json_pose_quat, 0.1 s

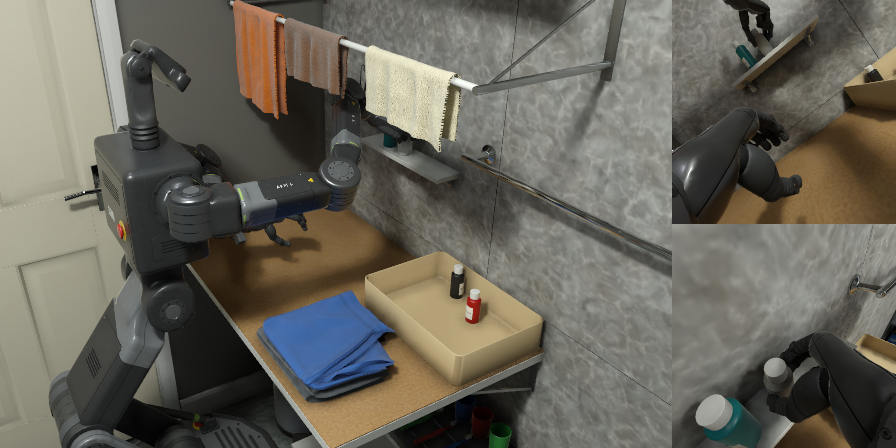R 688 -49 1202, 61 34 -72, 49 -87 0, 33, tips 16 20 124, 24 68 125, 6 69 125, -10 43 56, -22 42 51. L 388 53 926, 66 -11 -74, -73 12 -67, 50, tips 15 -14 124, 21 -79 125, 4 -80 125, -13 -80 122, -27 -82 109. Base. Camera -346 -1392 1806, 46 76 -46, 85 -52 -1
{"right": {"position": [0.688, -0.049, 1.202], "rotation": [0.096, -0.896, -0.235, -0.365], "gripper": 0.033, "thumb": [0.016, 0.020, 0.124], "index": [0.024, 0.068, 0.125], "middle": [0.006, 0.069, 0.125], "ring": [-0.010, 0.043, 0.056], "little": [-0.022, 0.042, 0.051]}, "left": {"position": [0.388, 0.053, 0.926], "rotation": [0.232, -0.603, 0.713, -0.273], "gripper": 0.050, "thumb": [0.015, -0.014, 0.124], "index": [0.021, -0.079, 0.125], "middle": [0.004, -0.080, 0.125], "ring": [-0.013, -0.080, 0.122], "little": [-0.027, -0.082, 0.109]}, "base": [0.000, 0.000, 0.000]}

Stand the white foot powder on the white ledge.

{"right": {"position": [0.689, -0.049, 1.203], "gripper": 0.019, "thumb": [0.015, 0.020, 0.124], "index": [0.024, 0.067, 0.125], "middle": [0.006, 0.069, 0.126], "ring": [-0.010, 0.042, 0.056], "little": [-0.021, 0.041, 0.051]}, "left": {"index": [0.021, -0.080, 0.126]}}
